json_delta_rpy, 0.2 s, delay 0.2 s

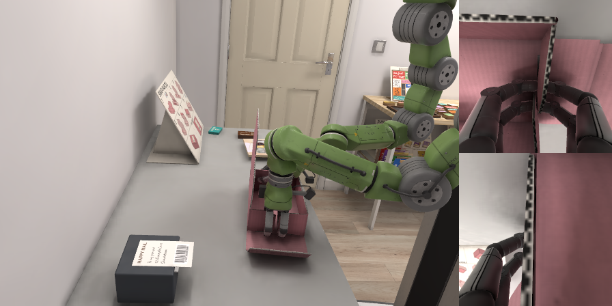R 480 -108 34, 77 -2 -64, 0 100 -3, 5, tips 19 -8 145, 18 12 143, -18 11 146, -18 -9 145. L 460 111 3, 0 0 -100, 2 100 0, 0, tips 18 11 130, 18 -3 130, -18 -7 130, -18 8 131. Base. Camera 563 852 543, 3 -92 -40, -100 -6 6

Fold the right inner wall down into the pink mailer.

{"right": {"position": {"x": -0.2, "y": -0.2, "z": -3.3}, "rotation": {"roll": -0.3, "pitch": 0.1, "yaw": 0.3}, "grip": 0.00, "middle": {"middle_x": 0.0, "middle_y": 1.7, "middle_z": 1.6}}, "left": {"position": {"x": -0.4, "y": -0.1, "z": 0.3}, "index": {"index_x": 0.0, "index_y": 1.0, "index_z": -1.0}, "middle": {"middle_x": 0.0, "middle_y": -1.0, "middle_z": 0.3}}}
